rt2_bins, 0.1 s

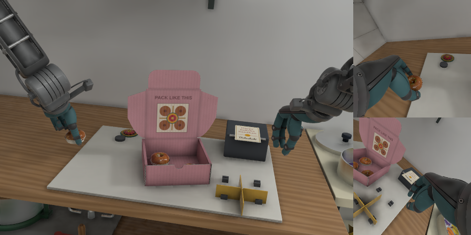R 109 -166 129, 8 10 -99, 90 42 11, 16, tips 15 31 124, 24 62 125, 6 62 125, -10 40 66. L 76 371 76, 22 -22 -95, -71 -70 0, 30, tips 15 -14 124, 15 -74 125, 6 -44 68, -10 -41 61. Base. Camera -695 -105 497, 90 23 -38, 27 -96 5

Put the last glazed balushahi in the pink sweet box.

0 128 128 128 128 128 128 213 128 128 128 128 128 128 128 128 128 128 128 128 124 112 131 128 128 137 214 128 128 128 128 128 128 128 128 128 128 128 128 128 128 128
